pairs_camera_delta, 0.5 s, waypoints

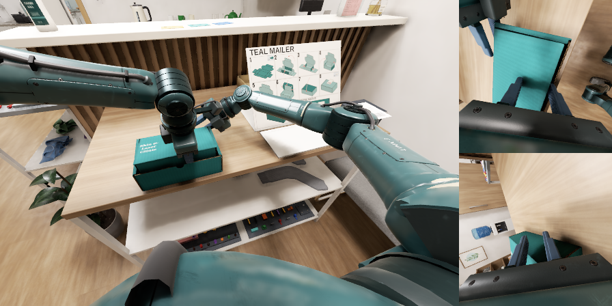R -125 -83 609, -84 46 29, 52 49 70, 30. L -118 -9 471, -11 44 89, 30 87 -39, 51. Base. Head -18 44. Camera 1237, 0 -72 -69

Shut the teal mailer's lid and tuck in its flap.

R: position x=+0 y=+1 z=+0 rotation rx=+0.0 ry=+0.2 rz=+0.1 | L: position x=+9 y=+32 z=-9 rotation rx=-0.6 ry=+0.7 rz=+0.1 grip=+29
